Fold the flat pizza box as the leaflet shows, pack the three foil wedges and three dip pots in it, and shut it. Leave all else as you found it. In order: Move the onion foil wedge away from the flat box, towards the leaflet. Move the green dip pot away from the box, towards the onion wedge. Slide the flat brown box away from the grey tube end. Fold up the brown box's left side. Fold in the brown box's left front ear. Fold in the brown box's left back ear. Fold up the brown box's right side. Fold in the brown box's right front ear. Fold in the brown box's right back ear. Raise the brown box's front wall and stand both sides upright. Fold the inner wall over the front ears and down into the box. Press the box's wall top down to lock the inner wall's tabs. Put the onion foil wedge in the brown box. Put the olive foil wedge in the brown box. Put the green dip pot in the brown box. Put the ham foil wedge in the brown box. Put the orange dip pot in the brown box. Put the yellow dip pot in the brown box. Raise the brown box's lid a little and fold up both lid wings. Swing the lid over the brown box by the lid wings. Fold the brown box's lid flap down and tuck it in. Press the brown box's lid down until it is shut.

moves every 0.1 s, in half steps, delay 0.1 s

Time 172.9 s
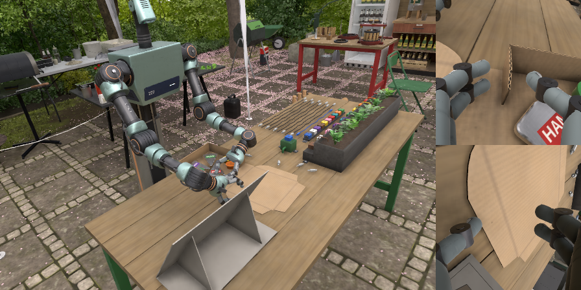C529 R505695498560567544555426539058t500462646i512537647m488537647e411642525 L491697536437541434423483562039t500529646i512472647m488472647e471652627

R500504502 L500502502t500495500i500505500m500505500
R498504502 L498502502t500495500i500505500m500505500
R498504502 L498502502t500495500i500505500m500505500
Lt500495500i500505500m500505500
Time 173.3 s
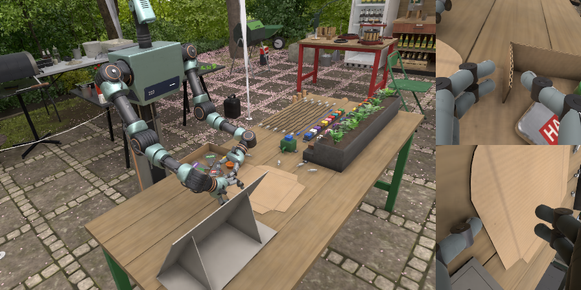C529 R505697498560567544555426539058t500462646i512537647m488537647e412641525 L491698536437541434423483562026t500522646i512479647m488478647e471652627

Lt500495500i500505500m500505500
Lt500495500i500505500m500505500
Lt500495500i500505500m500506500
Lt500495500i500505500m500506500
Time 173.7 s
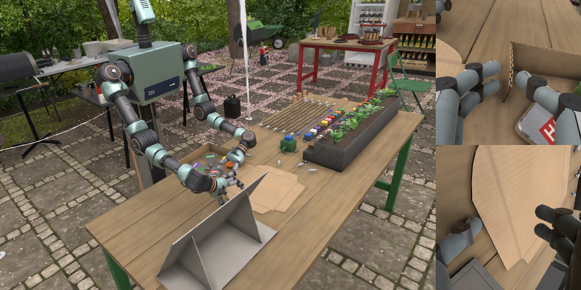C529 R505697498560567544555426539058t500462646i512537647m488537647e412641525 L491698536437541434423483562015t500516646i512484647m488484647e471652627

Lt500495500i500505500m500506500
Lt500495500i500505500m500506500
Lt500495500i500506500m500506500
Lt500495500i500506500m500506500
